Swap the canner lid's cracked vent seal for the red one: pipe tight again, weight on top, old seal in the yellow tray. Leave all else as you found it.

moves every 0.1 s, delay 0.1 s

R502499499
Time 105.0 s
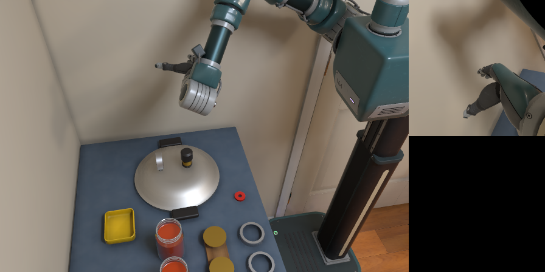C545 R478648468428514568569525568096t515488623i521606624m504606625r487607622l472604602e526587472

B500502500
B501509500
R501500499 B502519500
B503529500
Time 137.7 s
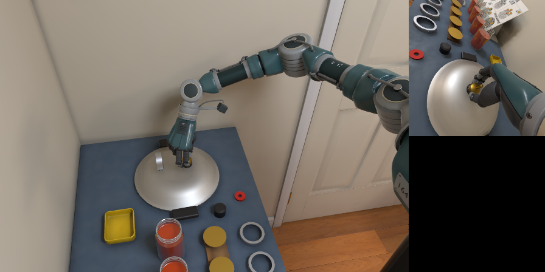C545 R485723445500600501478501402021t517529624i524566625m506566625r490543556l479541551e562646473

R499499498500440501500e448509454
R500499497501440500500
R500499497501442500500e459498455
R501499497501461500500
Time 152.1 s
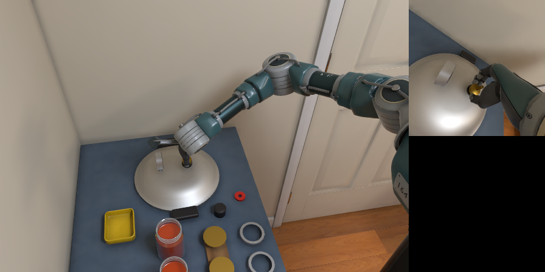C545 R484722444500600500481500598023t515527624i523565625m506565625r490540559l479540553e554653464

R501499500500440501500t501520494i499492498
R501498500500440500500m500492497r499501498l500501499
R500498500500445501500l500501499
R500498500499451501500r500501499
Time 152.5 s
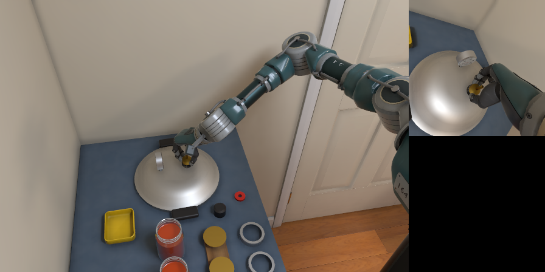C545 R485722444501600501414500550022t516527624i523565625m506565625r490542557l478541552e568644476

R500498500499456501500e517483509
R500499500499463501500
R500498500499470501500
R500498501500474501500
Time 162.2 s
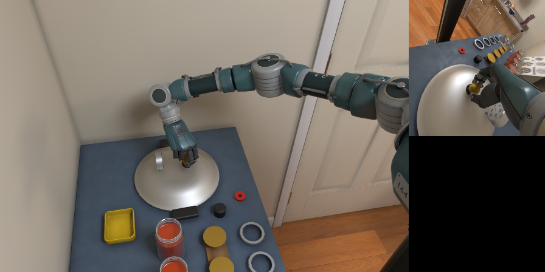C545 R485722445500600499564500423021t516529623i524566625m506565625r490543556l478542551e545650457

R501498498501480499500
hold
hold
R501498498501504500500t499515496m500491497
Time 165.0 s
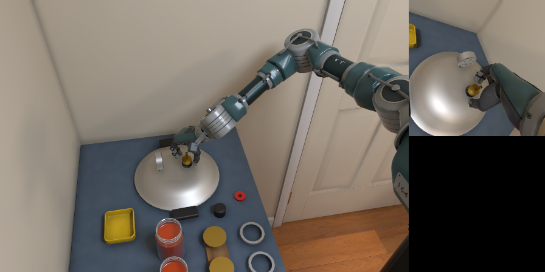C545 R484721445499600499422500562046t515516624i524578625m506578625r490540566l478539560e570642477

R502500499500559499500
R502500498500559499500e463520469
R502500498500559499500
R501499498500559498500
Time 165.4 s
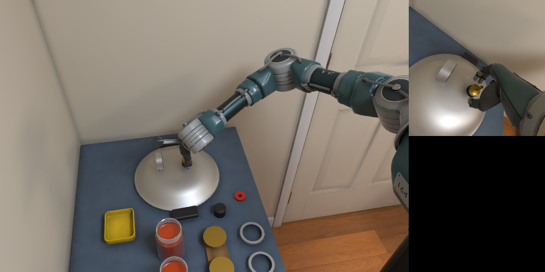C545 R484722445498600500494500600046t515516624i524578625m506578625r490540566l478539560e555651466

R502500498500555498500
R503500498500536499500
hold
hold
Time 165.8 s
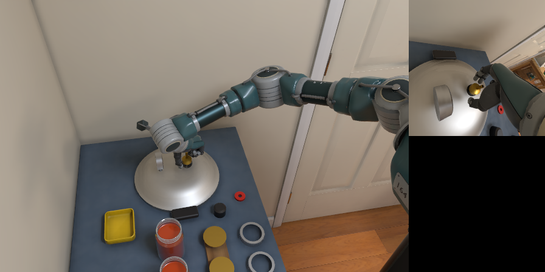C545 R485722444500600501554500584046t515516624i524578625m506578625r490540566l478539560e545657455

R501499499500500500500
hold
hold
Rt500502500i500497500m501497500
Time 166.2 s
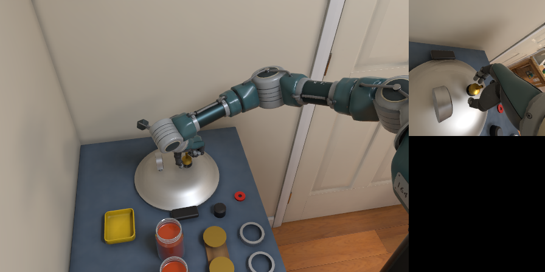C545 R485722444500600500555500584046t515516624i524578625m506578625r490540566l478539560e545658454

Rt500508500i500492500m501492500
Rt500511500i500488500m500488500
Rt500511500i500489500m500489500
Rt500504500i499495500m500495500
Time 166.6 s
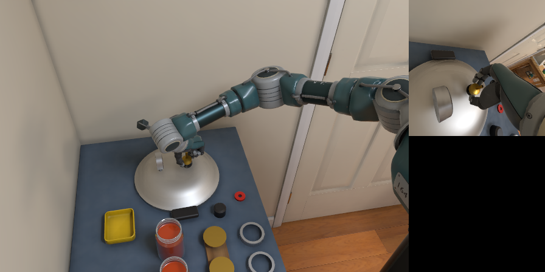C545 R485722444500600500555500584028t515525624i524568625m506568625r490540566l478539560e545658454

Rt500497501m500499500
Rt501505499i499497499m500496498l501500499
Rt501513497i499493498m499493497r500500497l501500497
R501499499500496500500t502519494i499490497m499490496
R501499499500476500500r500500497l501500497e508492512
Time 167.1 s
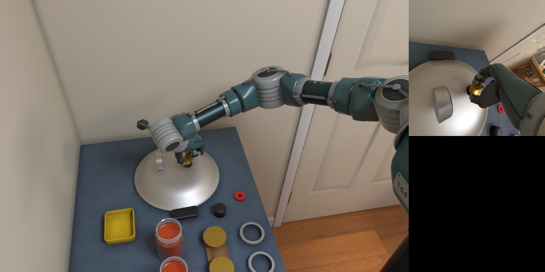C545 R485722444500600500554500584023t515527624i524565625m506566625r490540564l479539558e545658454

R501498500500455500500t501518495i499489497m500489496r500500497l501501497
R502498500500443500500t500514497i499490498m500490497
R502498500500441501500t500512497i499492498m500492497r500500497l500500498
R501498500500440501500t500516496i498492498r500501497l500500498
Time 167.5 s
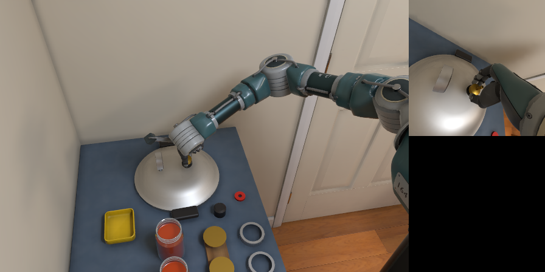C545 R485722444500600500494500600022t516527624i524564625m506565625r490540561l479540555e552653463

R501498499500440500500t501518495m500491497l500500498e536476530
R501498500500441500500t501519494i498491497r500501498l500501498
R501498500500442501500t500519494r500501498
R502498500500447501500l500501499
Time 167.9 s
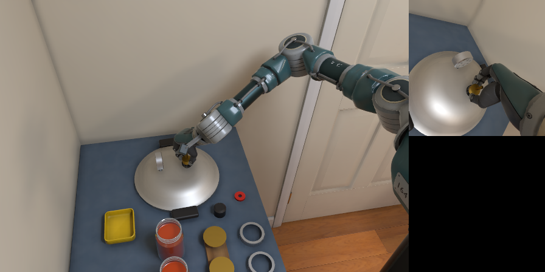C545 R484722444501600500421501561022t516527624i523564625m506564625r490541558l479540552e566644475

R501498500500454501500
R501498501499459501500i499490497r500501499l500501499
R501498501499466501500
R501498501499471501500
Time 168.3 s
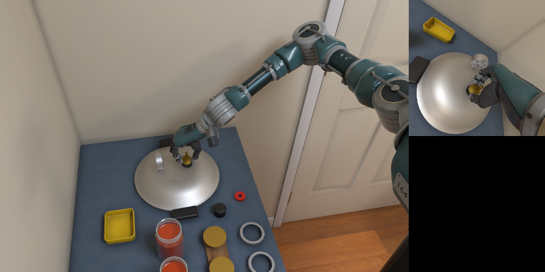C545 R485722444501600500400501499022t516527624i523564625m506565626r490542556l478541551e576638480

R501498501500474500500t499518495m500490496r499502499
R500498501500474500500
R500498501500474500500
R500497501499474501500
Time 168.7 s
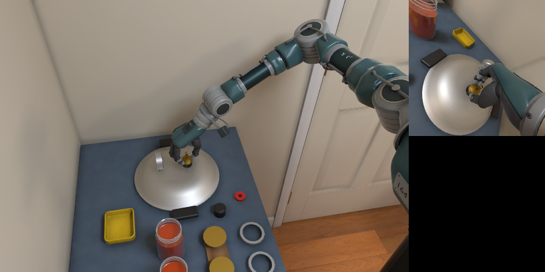C545 R485722444501600501410501457022t516527624i524564625m506565626r490543556l478542551e576637480

R500497501499474500500
R500497501500474500500
R500497500500470500500
R500497500500461500500
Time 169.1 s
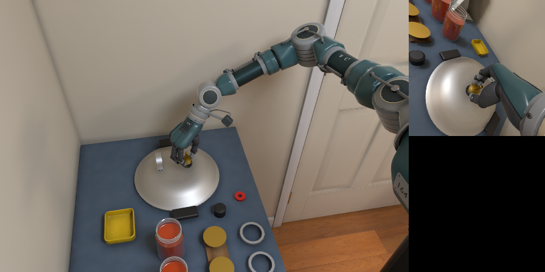C545 R485722444500600501429501430022t516527624i524564625m506565626r490543556l478542551e574639479

R499497501499454500500e470516483
R499497500499447500500
R499497500500443500500
R500497500500441500500t498517495
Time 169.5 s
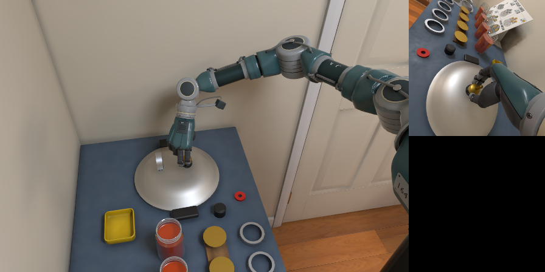C545 R485722444500600500490500401022t516528624i524565626m507565626r490543556l478542551e563645473

R500497500500441500500
R500497499501440500500e453503454
R500497499501443500500
R500496499501462499500
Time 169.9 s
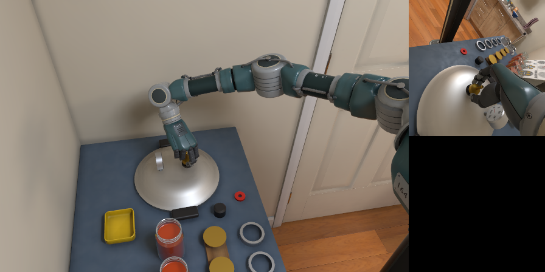C545 R485721445499600500575501433022t514528624i524565625m507566626r490543556l478542551e541650454

R500497498501484499500
hold
hold
hold
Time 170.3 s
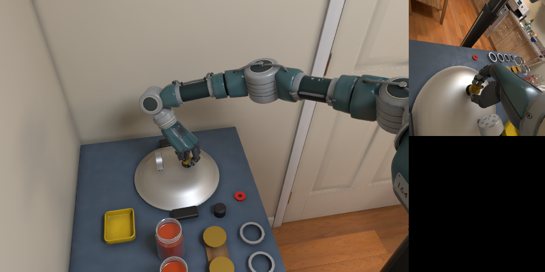C545 R485721445500600500584500445022t514528624i524565625m507566626r490543556l478542551e539650451

R501496498
R501495498
R500494498
R501494498
R501494498t502516496m499488495
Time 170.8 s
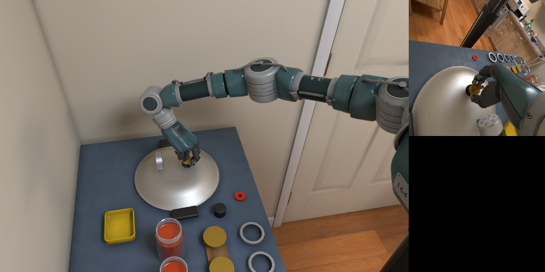C545 R485721445500600500584500445022t514528624i524564625m507566626r490543556l478542551e539649451

hold
R502498499
hold
R502498499t503517495i499493498m500491496
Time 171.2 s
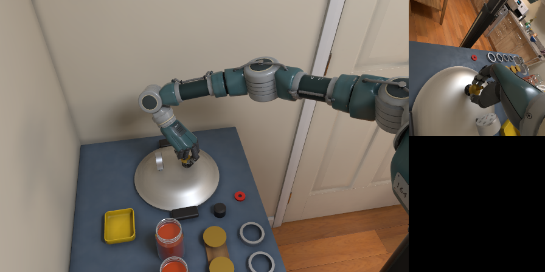C545 R485720445500600500583500445022t513527624i524563625m506565625r490543556l478542551e539649451

R502494498
R502489499
R502484499
R504482499t502518494i498491497m500490496
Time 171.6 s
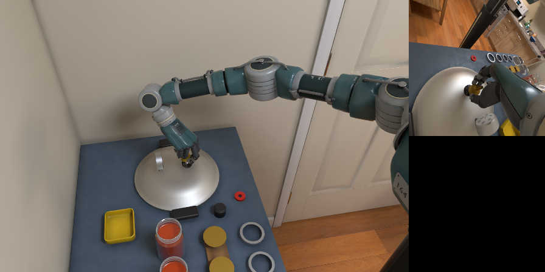C545 R485718445500600500583500445022t515527624i524563625m506565625r490543556l478542551e540648452

R515488499500504500500
R530498500500509500500e528494531
R543509502499513500500
R550517502499514499500
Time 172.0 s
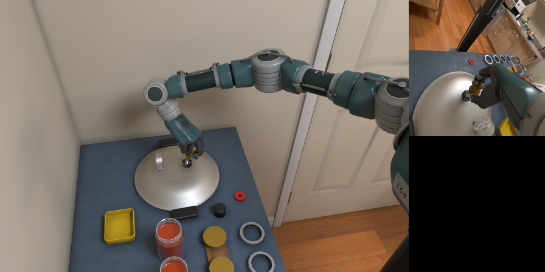C545 R490714445500600501580501440022t515527624i523563625m507565625r490543556l478542551e546645460

R551523501499515499500
R549527500499515500500
R545530501500515500500
R540531501500515500500
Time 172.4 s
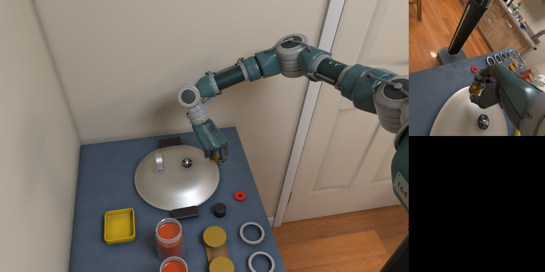C545 R510722446500600500566500425022t515527624i523563625m507565625r490543556l478542551e564644474

R531530500499515500500
R522527500499514500500
R513521500500510500500
R507516500500505500500
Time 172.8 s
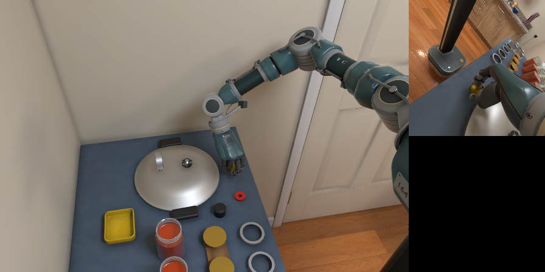C545 R523735447500600500549500413022t515527624i523563625m507565625r490543556l478542551e574642479

R503508499
R502503499
hold
R502499500
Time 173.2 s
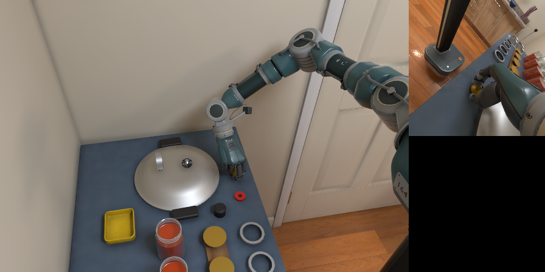C545 R524740447500600500545500411022t515527624i523563625m507565625r490543556l478542551e574643479

Rt502515496i499493498m499492497
Rt501506499i500497499m500497499
Rt500499500i500501500m500501500
Rt500499500i500501500
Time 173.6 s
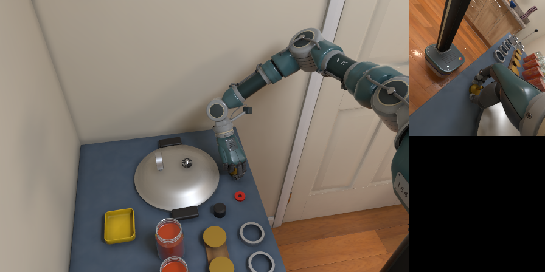C545 R525739447500600500545500411023t515526624i524563625m506565625r490543556l478542551e574643479

Rt500499500i500502500m500502500
Rt500498500i500502500m500502500
Rt500495500i500506500m500506500r500499501l500500501
Rt500493500i500509500m500508500r500498504l500499504
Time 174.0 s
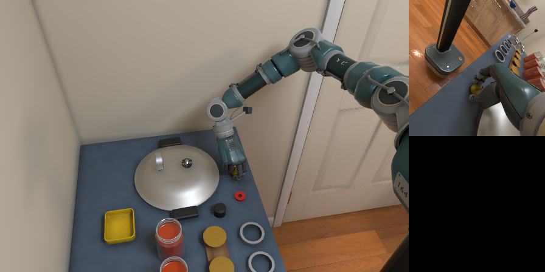C545 R525739447500600500545500411028t515523624i524566625m507568625r490543556l478542551e574643479

Rt500496500r500499503l500499503
Rr500498506l501498505
Rr500500504l501500503
R501499499i500501500r500500504l500500503
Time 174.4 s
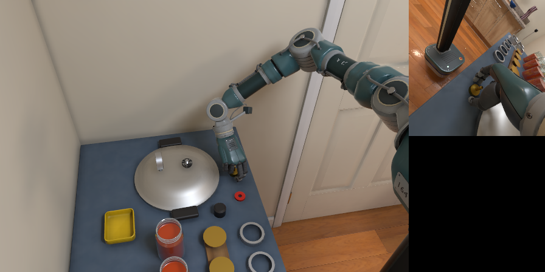C545 R525739447500600500545500411041t515519624i524574625m507575625r490541561l478540556e574643479

R501498499r500500502l500500502
R501492499r500500502
R501484499r500500502l501500501
R501475499r500500502l501500501
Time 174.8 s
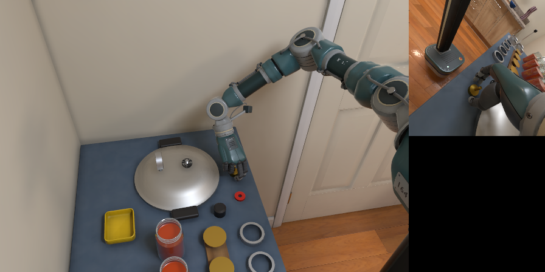C545 R524737447500600500545500411041t515519624i524575625m507575625r490541564l478540558e575643479

R500469499500501500500r500499501
R490467499499507503500
R478469499497514506500l500499501
R467472499497520508500
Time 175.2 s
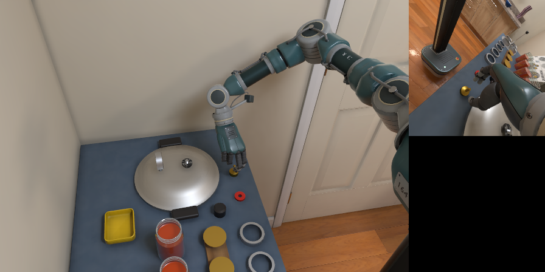C545 R521725447497600499539501408041t515519624i524575625m507575625r490540566l479540559e578638481

R461475498497523509500
R459476498498524510500
R460478498499524511500
R464480498500524511500
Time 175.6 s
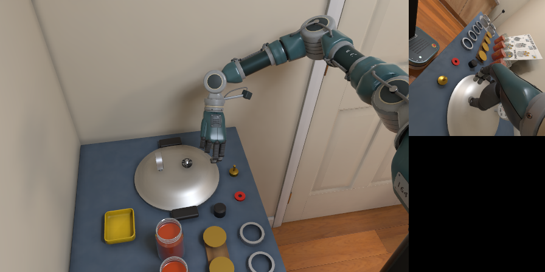C545 R502714446482598500503500400041t515519624i524575625m507575625r490540566l478539560e581634482

R468483497500523511500
R475487497501517508500
R480490498501509504500
R488494499
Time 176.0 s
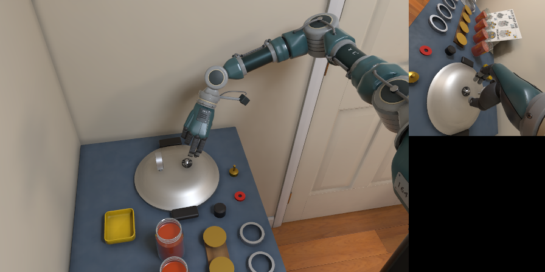C545 R491709446472596506480500402041t515519624i524575625m507575625r490540566l478539560e582633482

R496497499500501501500
hold
hold
hold
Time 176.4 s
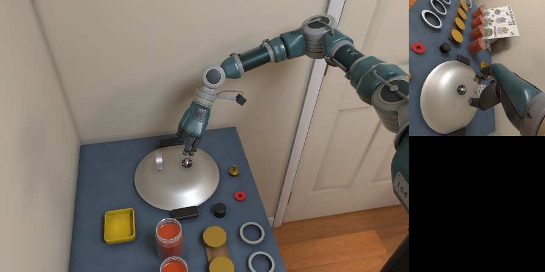C545 R489708446472596506478500402041t515519624i524575625m507575625r490540566l478539560e580634482

hold
R496512497t500497500i500503500m500503500
R492525496
R492534496i500502500e481513493
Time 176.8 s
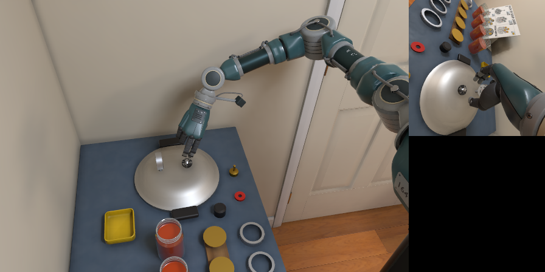C545 R488711445472596506478500402044t514517624i524577625m507577625r490540566l478539560e579635482

R494534498
R497528498501500501500
R501522499
R501510499
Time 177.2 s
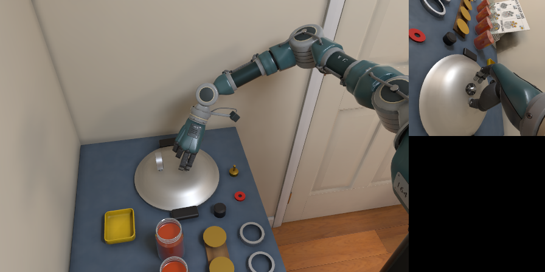C545 R485725444472596506479500402047t514516624i524578625m507578625r490540566l478539560e573640479

R501503499
hold
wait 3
R502498499
hold
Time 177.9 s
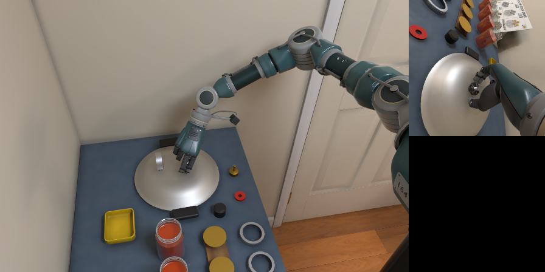C545 R485726444471596507479500402047t514516624i524578625m507578625r490540566l478539560e572641478

hold
hold
Rt501503500i500497500m500497500
Rt501509500i500492500m500491500
Rt500512500i500488500m500488500
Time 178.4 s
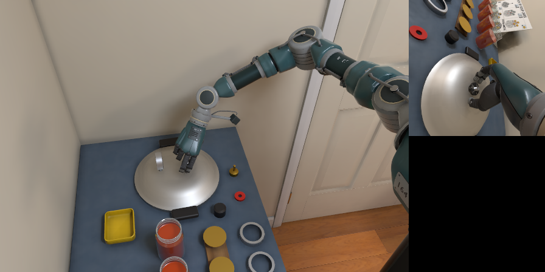C545 R485726445471596507479500402044t515517624i524576625m507576625r490540566l478539560e573641478

Rt500504500i500499500m500499500
Rt500499500i500499500m500499500
Rt500501499i500497499m500497499
Rt501508498i500493499m499493498r500500498l501501498
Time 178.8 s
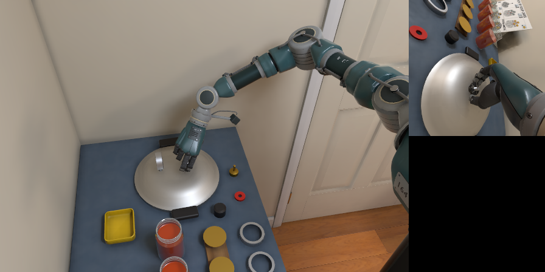C545 R485726445471596507479500402032t515523624i524570625m507570625r490540566l478539560e573641478

Rt501513498i499492499m499492498r500500497
R501498499t501514497i499493499l501501497
R501493499r500500497
R501487499t501514497i499492498m500494498r500500497l501500498
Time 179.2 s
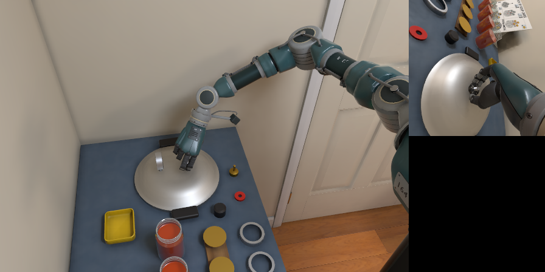C545 R485725444471596507479500402027t515525624i524568626m506567625r490540563l479540557e573641479

R502481499t501513497l500500498
R501477499r500500497l500500498
R498468496500501500500
R493462490r500501497l500501498
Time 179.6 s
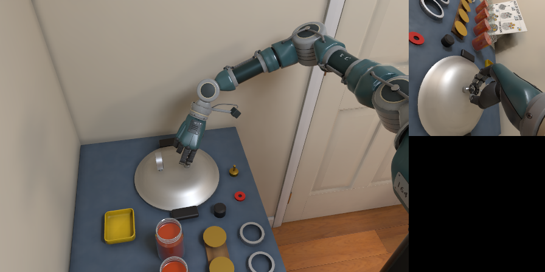C545 R485718444471596507478500402027t515525624i524568625m506567625r490540560l479540554e575639480

R483463480500502500500
R472471471500503500500
R464483463500503500500r500501498l500501498
R461494460500502500500e461510479
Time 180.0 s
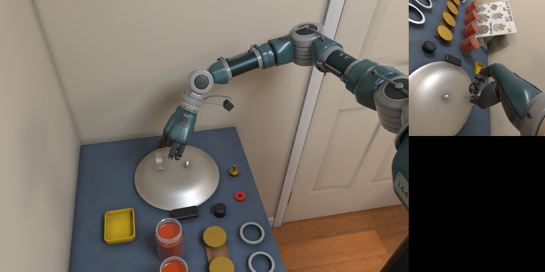C545 R476705436471596508475500403026t515525624i524568625m506567625r490541558l478541553e571638478

R461503460500502500500e457511474
R461508461500503500500t500513497r500502499
R463514461500503500500
R463517462500503501500
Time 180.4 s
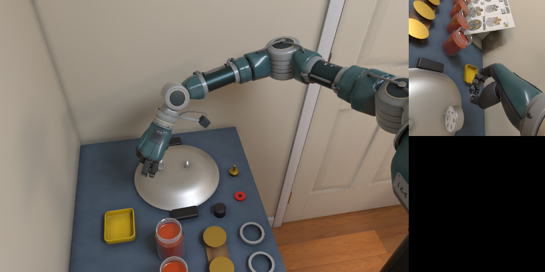C545 R459707419473596508472500404026t515525624i524568625m506567625r490543556l478542551e554643468

R464520463500503501500
R465523465501503501500
R469525469501503501500
R475525473
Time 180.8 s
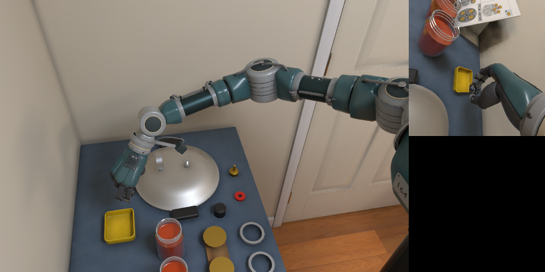C545 R443717403473596510467501405026t514525624i524567625m506567625r490543556l478542551e537651447

R483523481500502501500
R490520488
R496512495
R500505498
